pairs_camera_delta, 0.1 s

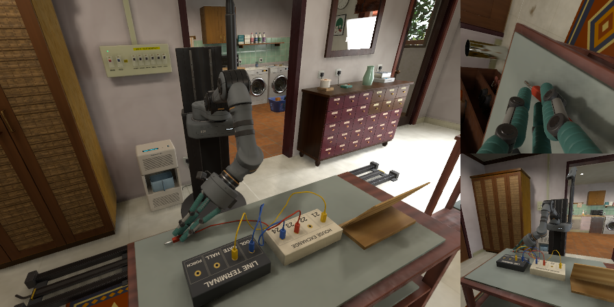R -145 234 645, -67 74 -5, -12 -4 99, 15. Base. Camera 521, -4 -90 -44

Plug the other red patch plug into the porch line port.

position x=+0 y=-4 z=-2 rotation rx=-0.1 ry=+0.1 rz=-0.3 grip=-14 | base forward=+0 left=+0 turn_left=+0.0
